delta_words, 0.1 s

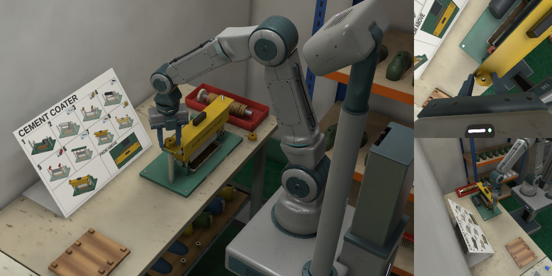R -107 1028 1277, 0 100 0, 97 0 24, 41. Base. Camera 1208, 0 62 78, 100 -1 0

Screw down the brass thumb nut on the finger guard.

R right 1 ccw 30 B500500500
